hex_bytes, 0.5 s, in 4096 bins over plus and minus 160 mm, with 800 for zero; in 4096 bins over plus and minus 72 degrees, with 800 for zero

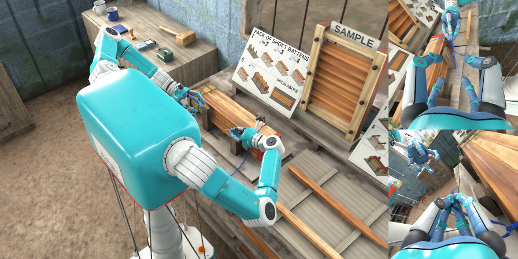R 103 1075 1040, -67 28 69, 21 96 -18, 0, tips 0 -4 125, 7 0 126, 0 4 127, -7 0 127. L -45 1027 1144, 75 43 -50, -34 -39 -86, 56, tips 0 35 123, 35 0 123, 0 -35 123, -34 0 123. Base. Camera 2093, -4 71 70, 100 6 0

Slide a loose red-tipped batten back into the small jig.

7CC83775F817904772FFF80080080080080080080080080080080080087D60B8B496461993F8E2800800800800800800800800800800800800800800800
